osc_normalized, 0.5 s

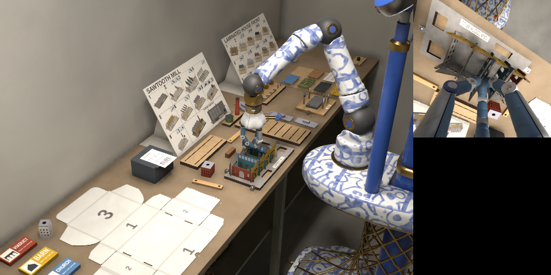R 381 191 95, -2 -6 -100, -1 100 -6, 0, tips 0 -10 146, 5 4 146, -6 4 146. Base. Camera -367 1712 1180, 45 -72 -53, -85 -53 -1

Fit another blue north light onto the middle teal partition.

[-0.002, 0.007, -0.071, 0.000, 0.000, 0.000, 0.99, 0.000, 0.000, 0.000, 0.000, 0.000, 0.000, 0.000, 0.000, 0.000, 0.000, 0.000, 0.000]
